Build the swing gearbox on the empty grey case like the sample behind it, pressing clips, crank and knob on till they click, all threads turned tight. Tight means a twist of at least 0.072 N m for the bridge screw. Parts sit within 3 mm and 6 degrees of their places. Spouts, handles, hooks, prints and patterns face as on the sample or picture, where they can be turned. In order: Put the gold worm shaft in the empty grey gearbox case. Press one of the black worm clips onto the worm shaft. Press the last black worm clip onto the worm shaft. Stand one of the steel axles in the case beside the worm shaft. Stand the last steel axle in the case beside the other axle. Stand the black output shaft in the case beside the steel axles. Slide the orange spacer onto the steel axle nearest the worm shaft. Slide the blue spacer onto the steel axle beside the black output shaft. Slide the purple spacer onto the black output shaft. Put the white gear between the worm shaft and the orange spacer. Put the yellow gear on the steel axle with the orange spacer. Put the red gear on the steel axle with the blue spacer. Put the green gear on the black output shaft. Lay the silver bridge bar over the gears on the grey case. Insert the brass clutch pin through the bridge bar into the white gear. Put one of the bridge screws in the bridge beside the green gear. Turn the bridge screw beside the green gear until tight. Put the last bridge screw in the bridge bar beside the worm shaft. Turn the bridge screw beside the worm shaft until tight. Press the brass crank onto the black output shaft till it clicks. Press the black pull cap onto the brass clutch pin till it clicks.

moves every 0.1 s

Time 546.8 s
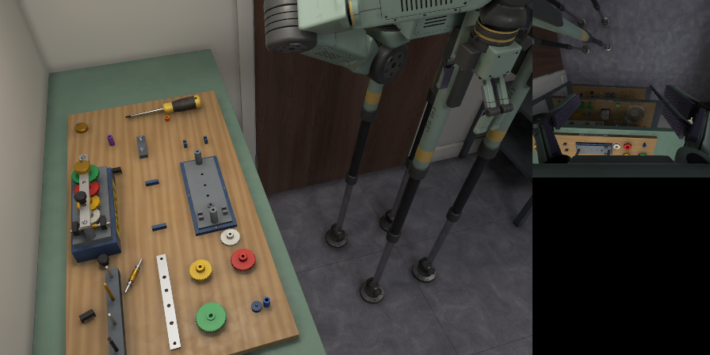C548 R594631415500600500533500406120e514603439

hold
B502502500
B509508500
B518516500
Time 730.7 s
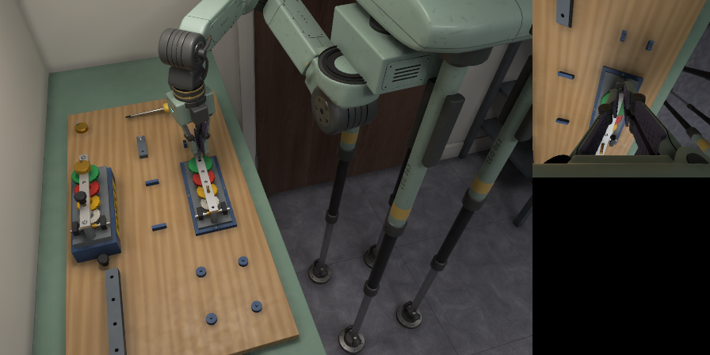C548 R464674433500600500589500546007e502620515

R497499499500558500500e507480494
R497499500500549500500e502493497
R498499500500535500500
R499499500500521500500
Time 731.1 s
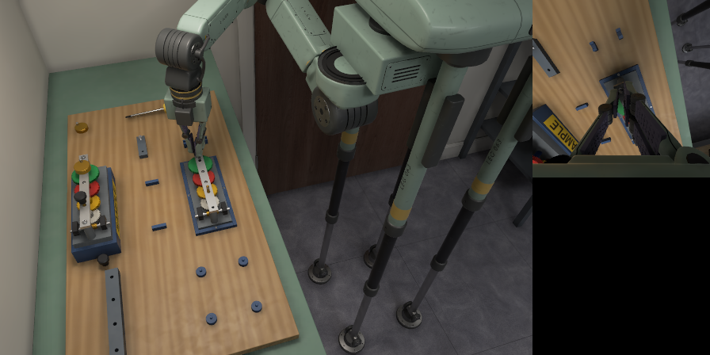C548 R463674433500600500599500485007e504614513

hold
hold
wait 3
R500498499
hold
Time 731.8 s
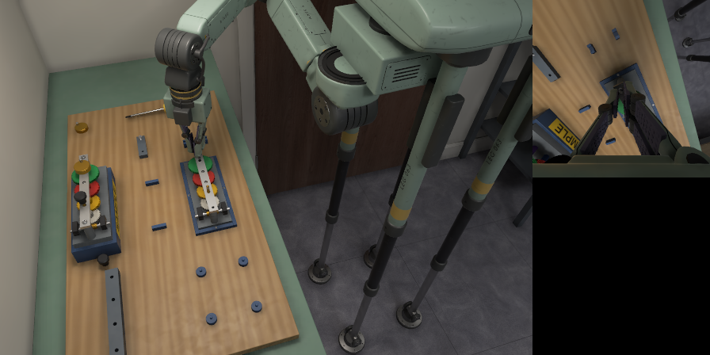C548 R463674433500600500598500481007e505613513

hold
R501499500
hold
R501499500500500500510
R500499500500500500506
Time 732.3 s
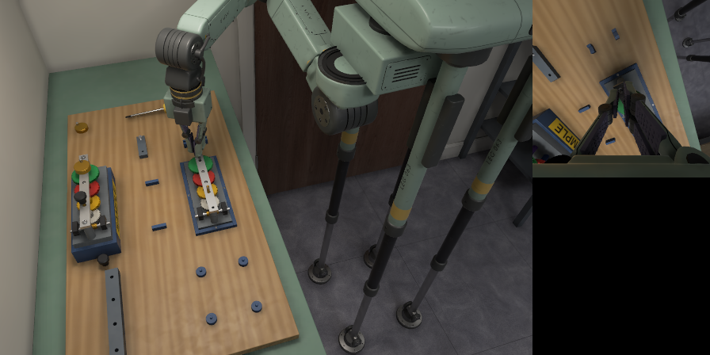C548 R463673433500600500598500481009e505613513

R500499500
hold
R500500500500496500500e497505501
R501499502500476500500e494516505
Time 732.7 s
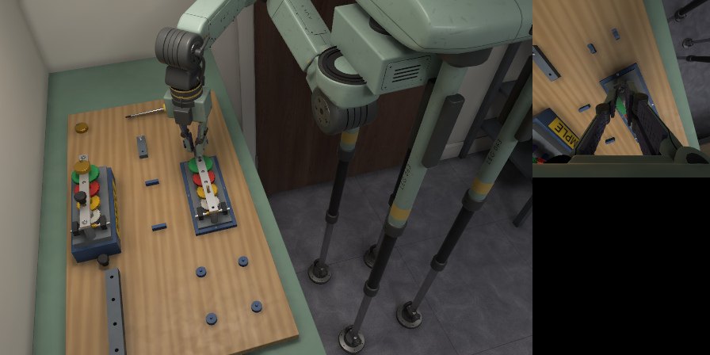C548 R463673433500600500599500483014e504614513

R502499504500453500500
R502500503500441500500
R501500501500438500500e486532504
R501500501500439500500e492519502
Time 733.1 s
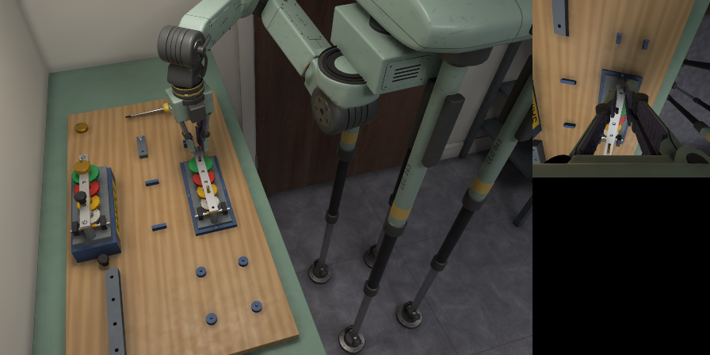C548 R464673434500600500583500556014e500625516

R501500501500439500500e495511500
R501500501501438500500e499501500
R501501501500438500500e502498500
R500500502500439500500e502500501
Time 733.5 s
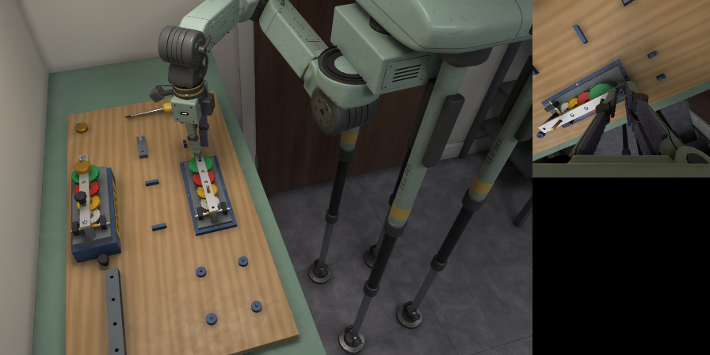C548 R464673434500600500509500600014e499627516

R500500502500439500500e502499501
R499500501500439500500e502498501
R499500501500439500500e500501500
R499500501500438500500e500501500
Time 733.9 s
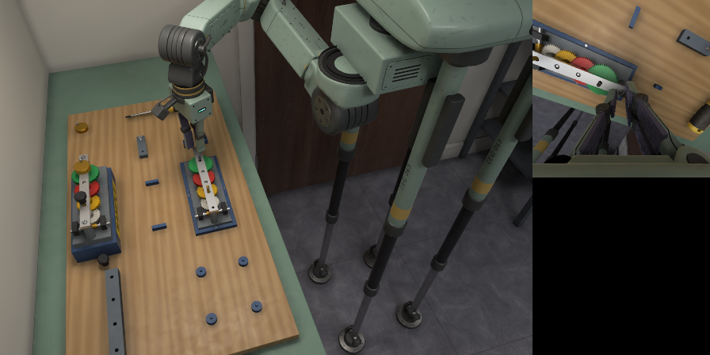C548 R464673435500600500428500570014e500628516

R499500501500439500500e499503500
R499500500500439500500e500500500
R498500500500438500500e501496499
R498500500500438500500e499500499
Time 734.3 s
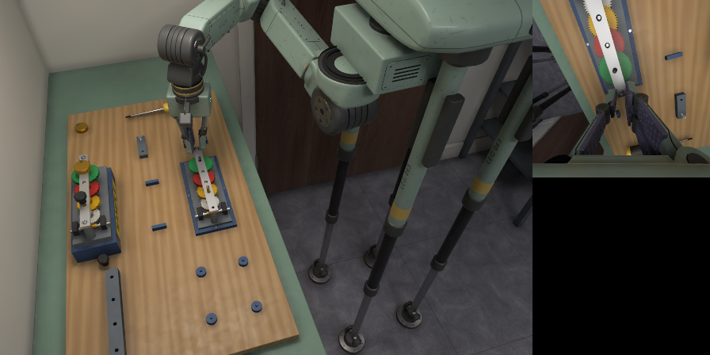C548 R463673435500600500401500487014e500627516

R499500500500440500500e499499498
R499500499500438500500e497503499
R499500499500438500500e498501499
R497500498500439500500e499496498
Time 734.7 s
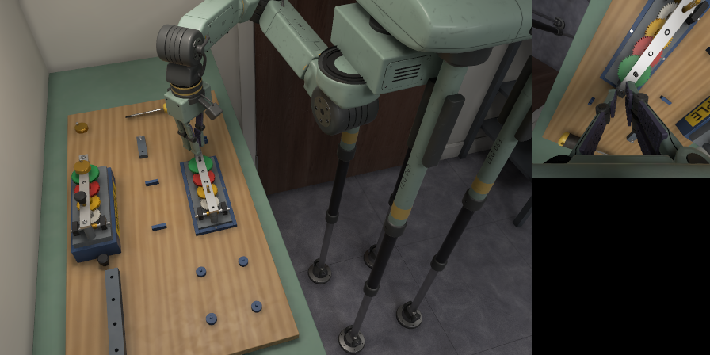C548 R463673435500600500447500415014e499628516

R496500499500442500500e497500498
R497500499500453500500e494507498
R498501499500469500486e497503499
R500501499501484500500
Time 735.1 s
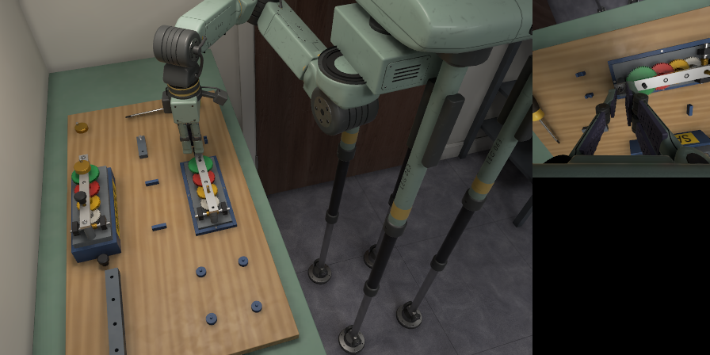C548 R461673434500600500507500400014e498629516

hold
hold
R500501500
hold
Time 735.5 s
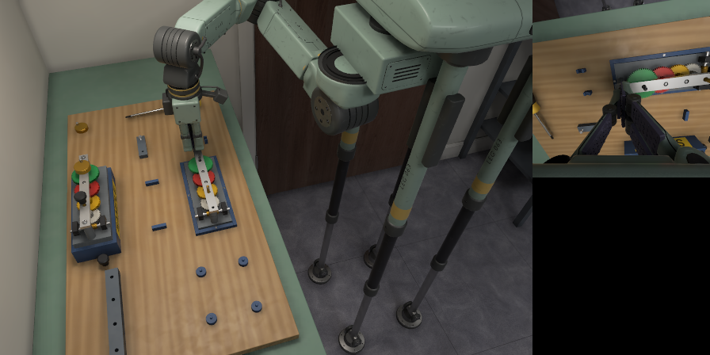C548 R461673434500600501516501401000e497628515

hold
hold
R500500500500504500500
R500500502500524500500e508487501
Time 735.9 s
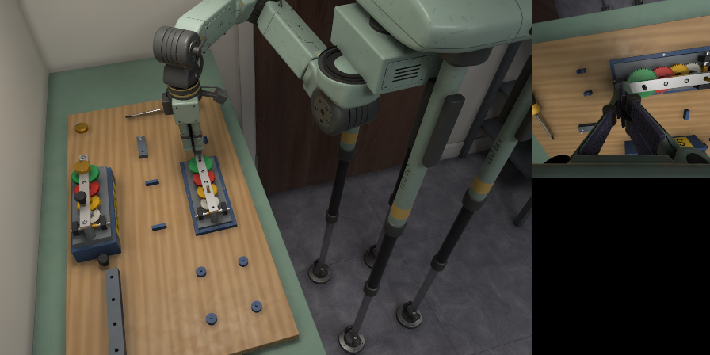C548 R461673434500600501514501401000e498628515

R500500503500547500500
R501500504500559500500
R501500502499549500500
R501500501500526501500
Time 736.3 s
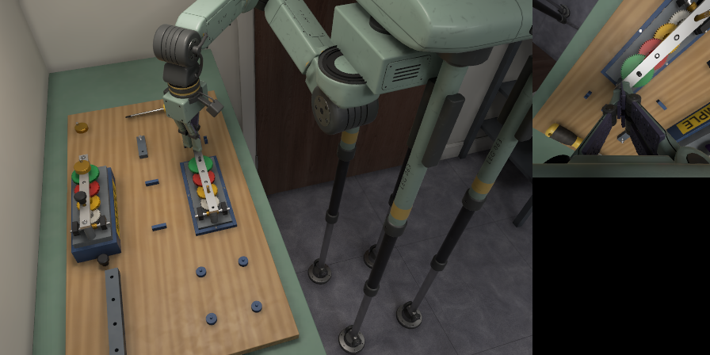C548 R462673436500600500446500416000e503619515

R500500500500507500500
hold
hold
R500498500500500500516
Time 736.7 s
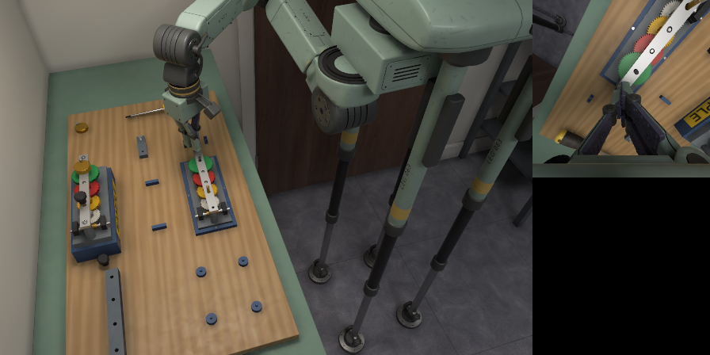C548 R462673436500600500441500420000e504618515

R500497501
hold
hold
hold
